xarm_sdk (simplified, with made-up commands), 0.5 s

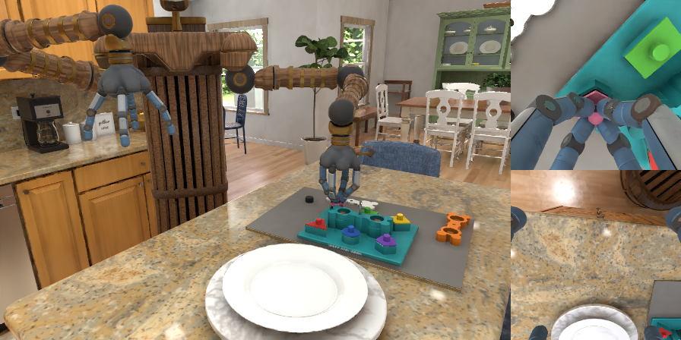R 569 -146 352, 0 0 -100, 0 100 0, 195, tips 0 -110 179, 109 0 179, 0 109 179, -109 0 179. L 572 481 90, 0 0 -100, 73 69 0, 12, tips 0 15 179, 16 0 179, 0 -17 179, -16 0 178. Base. Camera 1589 2 543, -93 18 -31, 20 98 -3
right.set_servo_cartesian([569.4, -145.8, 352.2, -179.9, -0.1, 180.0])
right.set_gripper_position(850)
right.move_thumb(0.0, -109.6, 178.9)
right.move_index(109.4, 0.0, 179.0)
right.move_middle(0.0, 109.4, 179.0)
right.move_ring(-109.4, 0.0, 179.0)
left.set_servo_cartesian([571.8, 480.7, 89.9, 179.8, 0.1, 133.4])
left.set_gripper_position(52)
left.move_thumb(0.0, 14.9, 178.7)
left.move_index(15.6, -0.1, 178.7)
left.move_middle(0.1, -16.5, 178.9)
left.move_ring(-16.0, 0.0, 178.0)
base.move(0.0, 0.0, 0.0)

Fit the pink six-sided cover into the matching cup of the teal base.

right.set_servo_cartesian([569.3, -145.7, 352.2, -179.9, -0.2, 180.0])
left.set_servo_cartesian([571.7, 480.9, 77.2, 179.9, 0.1, 134.4])
left.set_gripper_position(1)
left.move_thumb(0.0, 4.2, 172.9)
left.move_index(0.9, -0.1, 170.7)
left.move_middle(0.2, -1.7, 170.9)
left.move_ring(-3.1, 0.1, 170.5)
